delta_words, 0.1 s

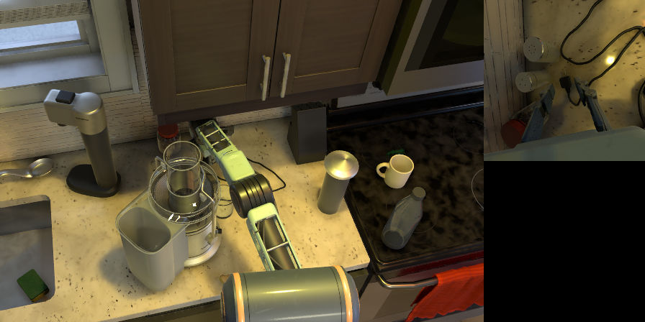R -46 1494 1140, 5 94 33, 53 26 -81, 50. Base. Camera 1553, 4 80 60, 100 -5 0

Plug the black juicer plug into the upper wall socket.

R left 1 down 2 tipaway 0 B500500500
